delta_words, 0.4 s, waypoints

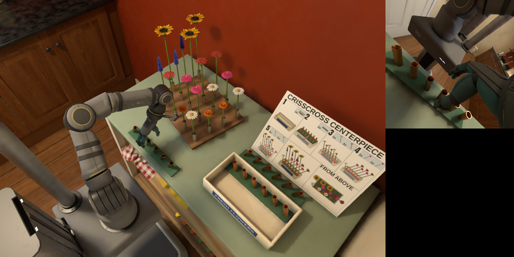R -186 929 608, 1 100 0, -72 1 -69, 67, tips 13 -1 104, 17 79 105, 3 79 105. Base. Camera 1017, -1 81 58, 100 1 0

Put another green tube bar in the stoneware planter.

R down 76 tipaway 0 open 1t500500500i500500500m500500500
